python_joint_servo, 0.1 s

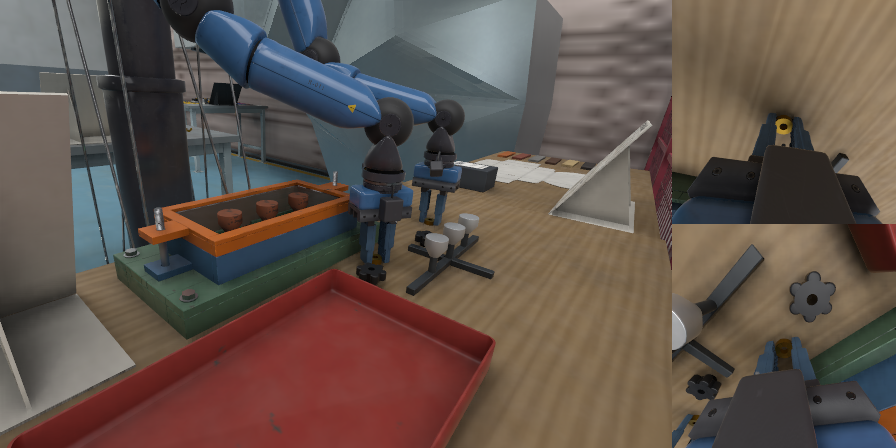R joints -30 29 40 0 -70 65, 508 35 14, 0 0 -100, -57 -82 0, 23. L joints 11 16 62 0 -77 84, 511 296 15, 1 0 -100, 100 9 1, 23. Torso joints 816. Base. Camera 754 -464 279, -52 78 -36, 82 57 5
right.servo_j([-0.531, 0.514, 0.705, -0.001, -1.216, 1.136])
right.gripper.move(0.023)
left.servo_j([0.185, 0.278, 1.080, 0.001, -1.352, 1.474])
left.gripper.move(0.023)
torso.move(0.816)
base.move(0.000, 0.000, 0.000)

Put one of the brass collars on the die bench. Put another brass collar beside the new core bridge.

right.servo_j([-0.531, 0.513, 0.706, -0.001, -1.216, 1.136])
right.gripper.move(0.045)
left.servo_j([0.185, 0.279, 1.076, 0.000, -1.348, 1.474])
left.gripper.move(0.045)
